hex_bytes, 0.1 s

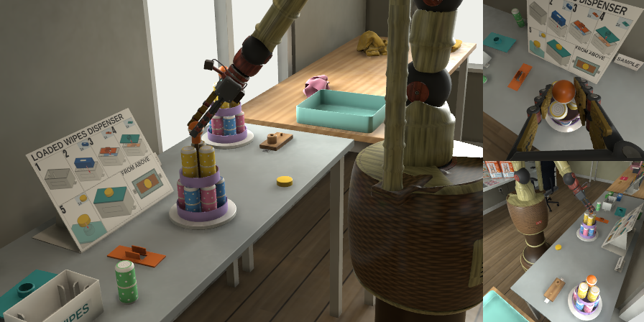R -156 625 1713, -64 76 0, 0 0 100, 41. Camera 901, -2 39 92, 100 5 0

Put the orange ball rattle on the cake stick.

7FE803805800800800B55
